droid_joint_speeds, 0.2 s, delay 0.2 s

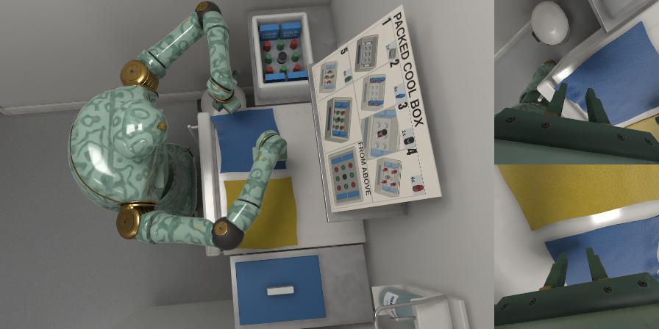R joints 133 14 -108 86 -95 97 -53, 559 -42 64, 2 0 -100, -100 0 -2, 34. L joints 119 43 -76 127 -116 126 87, 419 152 91, 1 -1 -100, 69 -72 2, 34. Torso joints 155. Base. Camera 470 -306 1277, 1 21 -98, 100 -5 0

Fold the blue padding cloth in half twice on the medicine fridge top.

[0.01, 0.05, 0.04, 0.20, 0.01, -0.01, 0.14, 0.69, -0.05, -0.06, -0.04, -0.17, -0.12, 0.09, 0.46, 0.69, 0.000, 0.000, 0.000, 0.00]
